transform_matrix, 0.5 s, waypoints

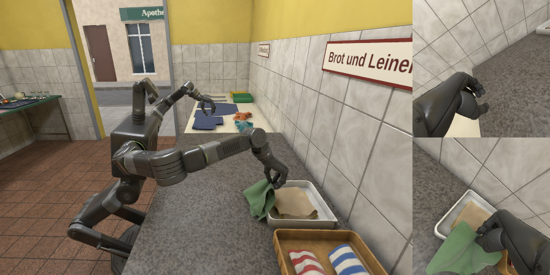R 644 -327 111, -7 0 -100, 99 -8 -7, 0, tips 16 39 124, 21 52 126, 2 47 125, -12 47 121, -28 49 109. L 427 340 193, 19 -15 -97, -98 6 -21, 21, tips 15 -29 124, 21 -65 125, 4 -64 125, -13 -65 121, -28 -67 109. Base. Camera 378 -970 604, 2 91 -41, 100 -3 -3
right matrix: 0.079 0.995 -0.065 0.644 0.997 -0.079 0.003 -0.327 -0.002 -0.065 -0.998 0.111; gripper: 0.000; thumb: 0.016 0.039 0.124; index: 0.021 0.052 0.126; middle: 0.002 0.047 0.125; ring: -0.012 0.047 0.121; little: -0.028 0.049 0.109
left matrix: -0.090 -0.977 0.195 0.427 -0.987 0.061 -0.150 0.340 0.135 -0.206 -0.969 0.193; gripper: 0.021; thumb: 0.015 -0.029 0.124; index: 0.021 -0.065 0.125; middle: 0.004 -0.064 0.125; ring: -0.013 -0.065 0.121; little: -0.028 -0.067 0.109
base: 0.000 0.000 0.000

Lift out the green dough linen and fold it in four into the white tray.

right matrix: 0.098 0.994 -0.044 0.679 0.995 -0.098 0.004 -0.329 -0.001 -0.045 -0.999 0.097; thumb: 0.019 0.072 0.107; index: 0.018 0.029 0.114; middle: 0.005 0.038 0.120; little: -0.028 0.050 0.109
left matrix: -0.091 -0.977 0.195 0.427 -0.987 0.061 -0.151 0.340 0.136 -0.206 -0.969 0.194; thumb: 0.015 -0.028 0.124; middle: 0.004 -0.065 0.125; ring: -0.013 -0.064 0.122
